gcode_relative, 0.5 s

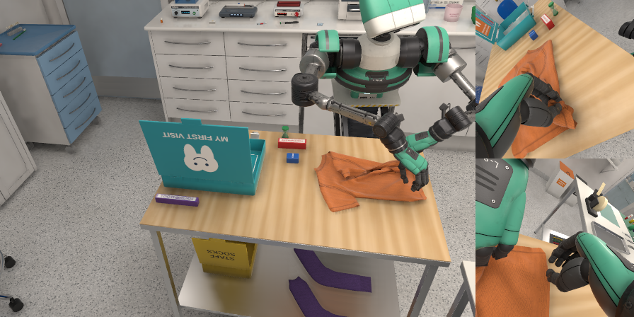R 637 18 870, 0 1 -100, 48 88 0, 11, tips 15 36 123, 21 61 124, 4 63 124, -12 64 122, -28 66 110. L 495 58 847, -6 2 -100, 14 99 1, 0, tips 19 -49 121, 23 -62 127, 5 -53 125, -12 -49 122, -27 -51 110. Base. Camera 1619 -419 1739, -78 -9 -62, -7 100 -6

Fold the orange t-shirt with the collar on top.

T1 G91 G1 X2.3 Y32.6 Z-28.7 A-0.1 B0.2 C-3.5 S0.0
T1 M100 (thumb) 1.4 6.9 -2.5
T1 M100 (index) -1.0 -3.4 -1.4
T1 M100 (middle) 0.0 -3.0 -0.6
T1 M100 (ring) 0.0 -1.0 0.0
T2 G91 G1 X-9.2 Y0.1 Z-1.1 A-1.5 B-7.2 C0.3 S0.0
